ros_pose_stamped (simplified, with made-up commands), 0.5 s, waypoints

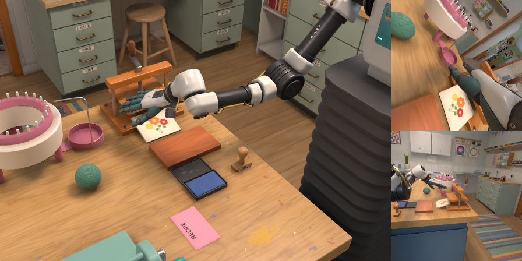R 548 -411 83, -8 -20 -98, 62 -78 11, 49, tips 68 87 86, 34 146 93, 5 157 98, -23 148 94, -49 124 82. Camera 1086 591 946, -45 -64 -62, -83 56 2
pose: {position: {x: 0.5478, y: -0.4111, z: 0.0830}, orientation: {x: 0.941, y: 0.322, z: -0.068, w: 0.082}}
gripper: {position: 0.0490}
thumb: {thumb_x: 0.0685, thumb_y: 0.0875, thumb_z: 0.0865}
index: {index_x: 0.0343, index_y: 0.1464, index_z: 0.0928}
middle: {middle_x: 0.0053, middle_y: 0.1565, middle_z: 0.0985}
ring: {ring_x: -0.0234, ring_y: 0.1476, ring_z: 0.0939}
little: {little_x: -0.0493, little_y: 0.1240, little_z: 0.0818}

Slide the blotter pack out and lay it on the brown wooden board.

pose: {position: {x: 0.5156, y: -0.4405, z: 0.0751}, orientation: {x: 0.824, y: 0.545, z: -0.098, w: 0.123}}
gripper: {position: 0.0487}
thumb: {thumb_x: 0.0684, thumb_y: 0.0872, thumb_z: 0.0868}
index: {index_x: 0.0344, index_y: 0.1464, index_z: 0.0930}
middle: {middle_x: 0.0053, middle_y: 0.1567, middle_z: 0.0986}
ring: {ring_x: -0.0234, ring_y: 0.1475, ring_z: 0.0941}
little: {little_x: -0.0492, little_y: 0.1241, little_z: 0.0819}
